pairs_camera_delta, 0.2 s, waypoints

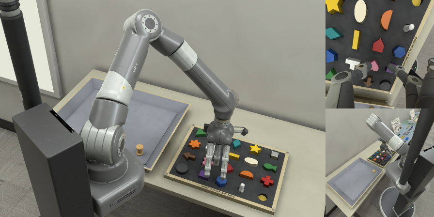R 218 189 1578, -2 79 61, -18 60 -78, 42, tips 0 -34 176, 30 124 157, 0 32 178, -30 124 157. Base. Camera 2042, 2 -77 -64

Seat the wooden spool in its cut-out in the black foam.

position x=-113 y=-22 z=+23 rotation rx=-0.1 ry=-8.9 rz=-7.2 grip=+1 thumb thumb_x=+0 thumb_y=+0 thumb_z=+0 index index_x=+0 index_y=+0 index_z=+0 middle middle_x=+0 middle_y=+0 middle_z=+0 ring ring_x=+0 ring_y=-1 ring_z=+1 | base forward=+0 left=+0 turn_left=+0.0
